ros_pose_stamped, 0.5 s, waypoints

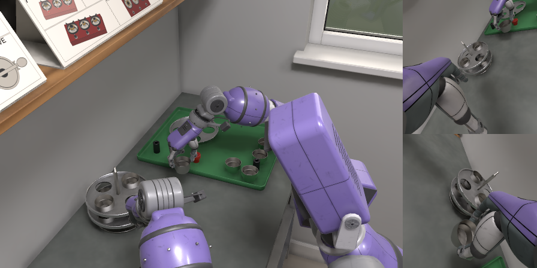R 463 -420 130, 5 -13 -99, 89 46 -1, 31, tips 15 14 124, 15 77 126, 6 44 63, -11 42 56. L 515 -43 227, 0 0 -100, -50 86 0, 66, tips 15 8 124, 15 -102 125, 6 -44 74, -10 -40 66. Base. Camera 400 629 952, 0 -82 -57, -100 0 0
right_pose: {position: {x: 0.4626, y: -0.4197, z: 0.1301}, orientation: {x: 0.518, y: 0.853, z: -0.040, w: 0.055}}
right_gripper: {position: 0.0314}
right_thumb: {thumb_x: 0.0155, thumb_y: 0.0141, thumb_z: 0.1244}
right_index: {index_x: 0.0153, index_y: 0.0768, index_z: 0.1256}
right_middle: {middle_x: 0.0063, middle_y: 0.0442, middle_z: 0.0630}
right_ring: {ring_x: -0.0107, ring_y: 0.0423, ring_z: 0.0562}
left_pose: {position: {x: 0.5152, y: -0.0430, z: 0.2267}, orientation: {x: -0.261, y: 0.965, z: -0.002, w: 0.002}}
left_gripper: {position: 0.0662}
left_thumb: {thumb_x: 0.0152, thumb_y: 0.0084, thumb_z: 0.1240}
left_index: {index_x: 0.0149, index_y: -0.1021, index_z: 0.1249}
left_middle: {middle_x: 0.0060, middle_y: -0.0436, middle_z: 0.0742}
left_ring: {ring_x: -0.0101, ring_y: -0.0403, ring_z: 0.0663}
base: {forward: 0.0000, left: 0.0000, turn_left: 0.000}

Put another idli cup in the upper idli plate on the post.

right_pose: {position: {x: 0.5834, y: -0.3084, z: 0.1475}, orientation: {x: 0.433, y: 0.899, z: -0.031, w: 0.064}}
right_gripper: {position: 0.0159}
right_thumb: {thumb_x: 0.0165, thumb_y: 0.0271, thumb_z: 0.1231}
right_index: {index_x: 0.0167, index_y: 0.0646, index_z: 0.1242}
right_middle: {middle_x: 0.0063, middle_y: 0.0442, middle_z: 0.0629}
right_ring: {ring_x: -0.0107, ring_y: 0.0424, ring_z: 0.0561}
left_pose: {position: {x: 0.5150, y: -0.0428, z: 0.2266}, orientation: {x: -0.261, y: 0.965, z: -0.002, w: 0.001}}
left_gripper: {position: 0.0661}
left_index: {index_x: 0.0156, index_y: -0.1023, index_z: 0.1247}
left_middle: {middle_x: 0.0060, middle_y: -0.0436, middle_z: 0.0743}
left_ring: {ring_x: -0.0102, ring_y: -0.0402, ring_z: 0.0664}
